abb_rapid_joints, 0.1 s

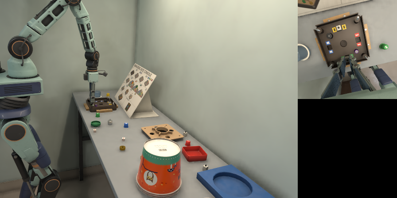R joints 8 38 15 124 -26 21 39, 417 32 61, 0 0 -100, -20 -98 0, 15. Torso joints 417. Base. Camera -146 -1307 543, 58 76 -31, 81 -59 7
MoveAbsJ [8.3,37.6,14.8,124.4,-25.6,20.9,39.1], vmax, fine, tool0;
g_MoveTo 15.0;
Set_torso [417.4];
Set_base [0.0,0.0,0.0];

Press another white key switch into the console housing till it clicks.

MoveAbsJ [7.9,38.4,14.3,124.1,-25.9,20.3,39.4], vmax, fine, tool0;
g_MoveTo 9.2;
